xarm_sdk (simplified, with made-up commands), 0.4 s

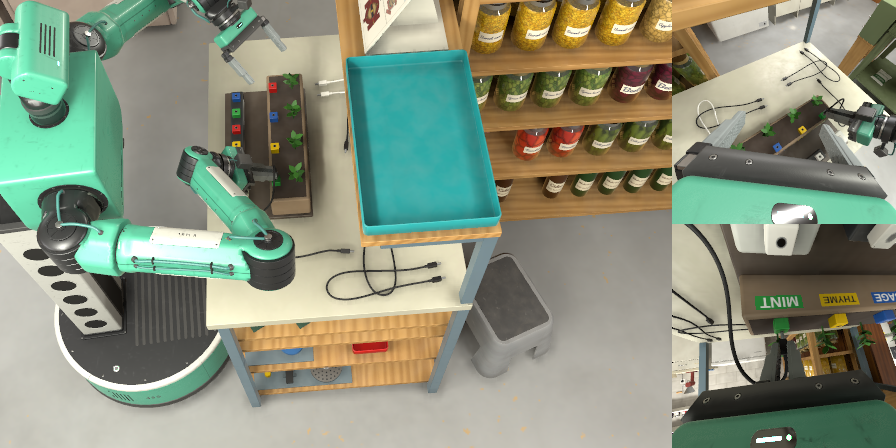R 477 -3 136, 79 15 -59, -19 98 0, 11. L 504 194 316, 54 -50 -68, -72 -69 -6, 110. Base. Camera 512 -987 1649, 6 47 -88, 99 -15 -1
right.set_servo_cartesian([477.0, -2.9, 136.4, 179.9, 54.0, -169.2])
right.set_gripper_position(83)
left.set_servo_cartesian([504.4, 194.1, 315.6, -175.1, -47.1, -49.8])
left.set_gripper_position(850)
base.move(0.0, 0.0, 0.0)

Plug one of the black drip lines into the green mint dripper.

right.set_servo_cartesian([476.9, -3.1, 127.6, 179.9, 54.1, -169.0])
right.set_gripper_position(0)
left.set_servo_cartesian([504.3, 194.2, 315.6, -175.0, -47.1, -49.9])
base.move(0.1, -0.1, 0.0)
